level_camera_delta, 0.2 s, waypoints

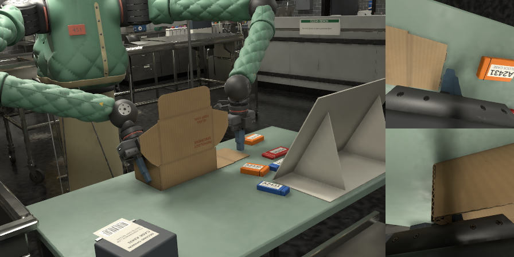R -153 476 1134, 36 82 -45, 78 0 63, 9. L 134 488 1387, 1 100 0, 77 -1 63, 0. Base. Camera 504, -2 28 96, 100 6 0

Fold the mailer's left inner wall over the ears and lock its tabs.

R500504499497500498497 L496505496500500500500 B500500500
